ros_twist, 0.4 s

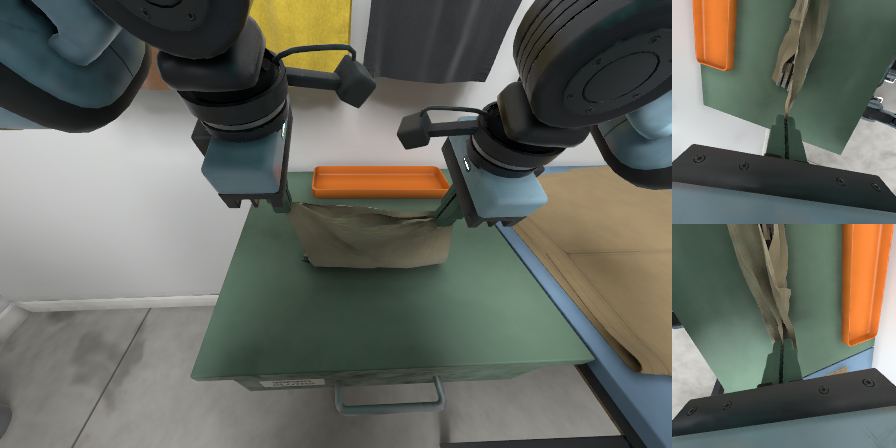R 476 -156 934, 30 0 -95, 95 3 30, 2. L 460 67 976, 31 0 -95, -95 -1 -31, 2. Base. Head 0 45. Camera 242 0 1152, 71 0 -71, 0 -100 0

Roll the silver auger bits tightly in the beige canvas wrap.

right_twist: {linear: {x: 0.039, y: 0.000, z: 0.033}, angular: {x: 0.00, y: -0.11, z: 0.00}}
right_gripper: {position: 0.000}
left_twist: {linear: {x: 0.029, y: 0.000, z: 0.031}, angular: {x: 0.00, y: -0.10, z: 0.00}}
left_gripper: {position: 0.000}
cmd_vel: {linear: {x: 0.000, y: 0.000}, angular: {z: 0.000}}
head: {pan: 0.00, tilt: 0.00}
